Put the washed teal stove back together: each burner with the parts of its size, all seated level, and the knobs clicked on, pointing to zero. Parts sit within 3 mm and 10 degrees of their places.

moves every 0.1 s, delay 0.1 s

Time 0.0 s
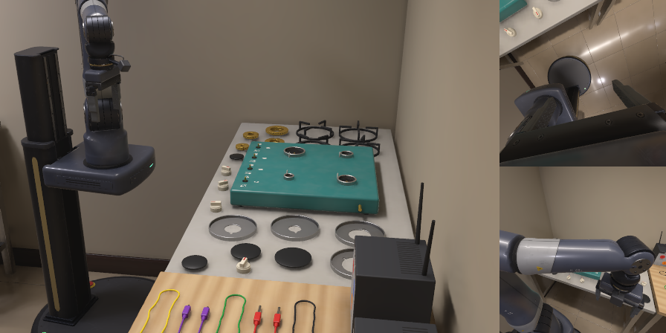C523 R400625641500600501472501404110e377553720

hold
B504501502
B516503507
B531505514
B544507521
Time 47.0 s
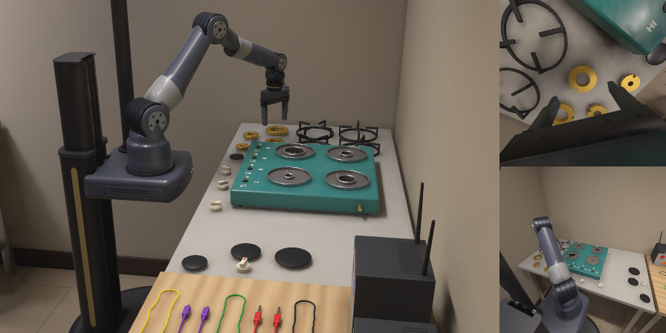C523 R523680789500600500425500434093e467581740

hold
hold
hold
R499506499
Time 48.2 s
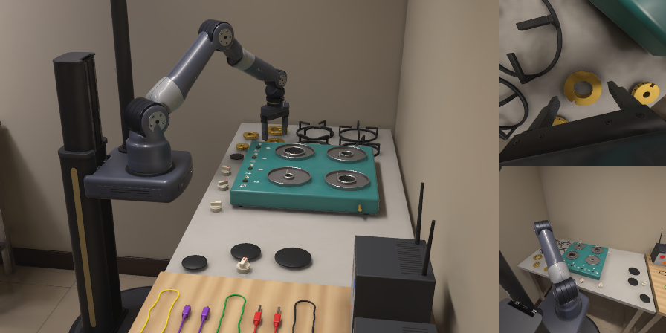C523 R523696789500600500425500434093e471588743

hold
R499504499
R499510499
R499513499
R500512500
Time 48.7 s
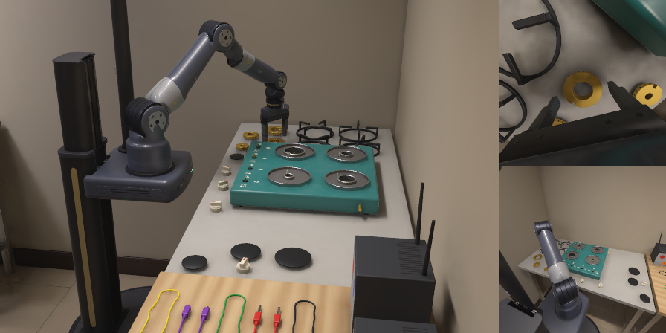C523 R523698789500600500425500434093e472589744

R500509500
R499504499
R499501499
hold
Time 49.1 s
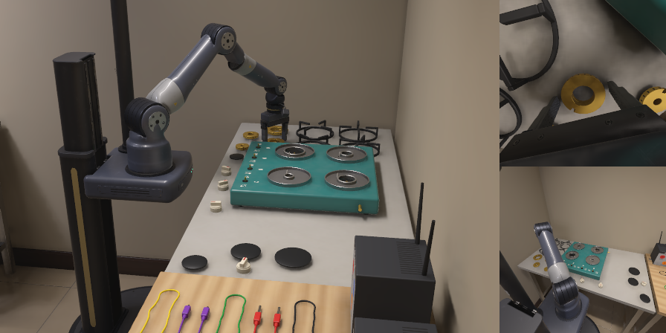C523 R523702789500600500425500434093e473591745

R499499499500501500470
hold
hold
hold
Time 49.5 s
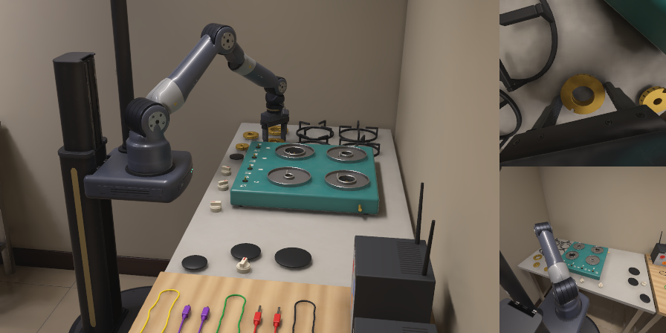C523 R523703789500600500424500435079e473591745

hold
hold
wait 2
R501488497500499500500
R503477492500498500500
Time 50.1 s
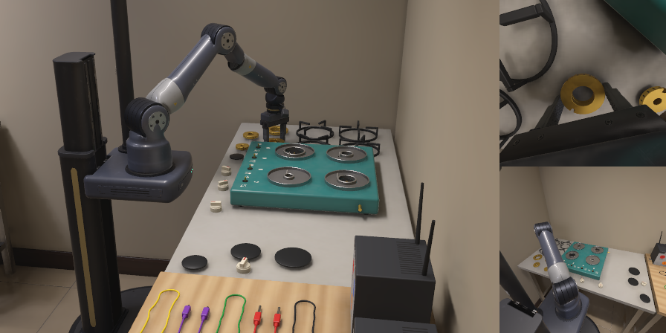C523 R523702789500600500424499434076e473591745

R509467480500496500500
R514464468500493500500
R519463461500491500500
R520468458500491500500
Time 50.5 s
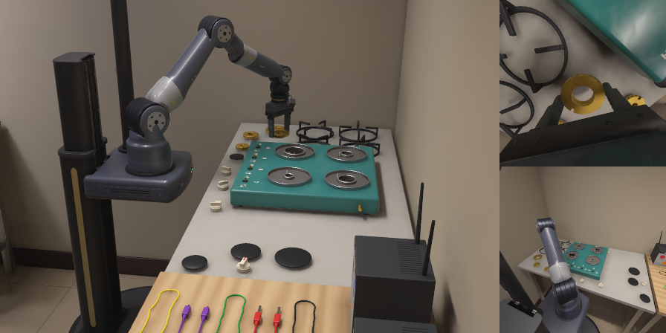C523 R528688779500600500430500429076e472584738

R522473454500490500500
R522480452499489500500
R524485450499489499500
R524489451500489499500
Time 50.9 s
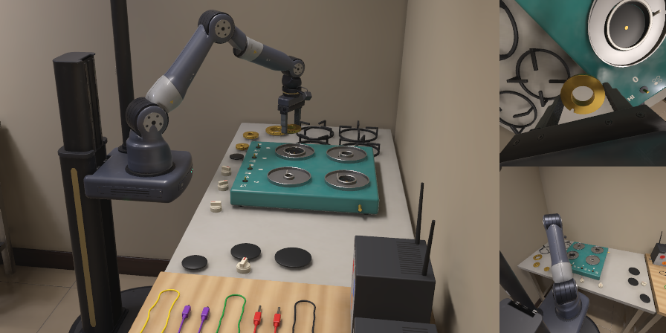C523 R538678760499600500442500418076e473578726

R524493449500489500500
R524497450500489500500
R525499448500488500500
R524498449499488500500
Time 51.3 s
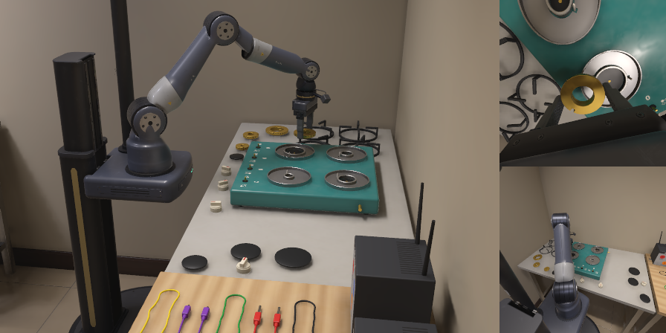C523 R549676738500600501457500410076e477577716

R524498448499489500500
R525498449500489499500
R524499450500489499500
R524498449500489500500
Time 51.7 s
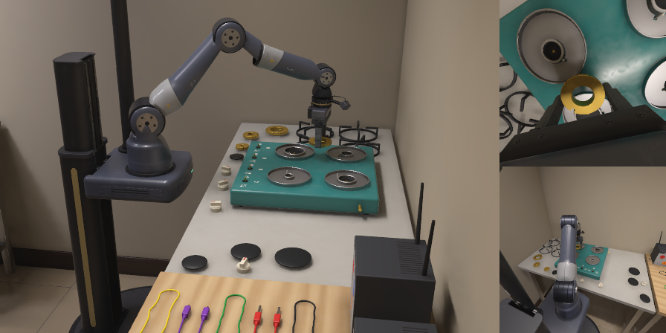C523 R560676716500600501473500404076e483581706

R524498449500488500500
R523499450500488499500
R523499450499489499500
R524498450499489500500
